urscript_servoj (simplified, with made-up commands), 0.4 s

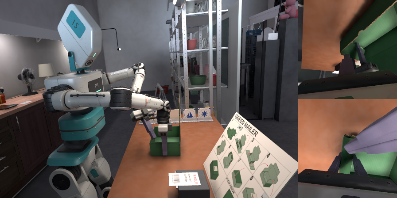R joints 91 14 -111 77 96 -70 65, 504 -56 28, 0 0 -100, 4 100 0, 42. L joints 103 21 -118 119 48 -44 73, 445 -50 111, 42 -45 -79, 73 68 0, 0. Torso joints 365. Base. Camera 550 -1011 552, -11 97 -23, 99 10 -8
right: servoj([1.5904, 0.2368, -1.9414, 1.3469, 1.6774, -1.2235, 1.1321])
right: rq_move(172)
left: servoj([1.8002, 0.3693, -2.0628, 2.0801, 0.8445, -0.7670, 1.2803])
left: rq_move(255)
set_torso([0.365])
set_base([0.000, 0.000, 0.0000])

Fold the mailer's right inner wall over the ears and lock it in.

right: servoj([1.5904, 0.2356, -1.9343, 1.3438, 1.6789, -1.2224, 1.1233])
right: rq_move(142)
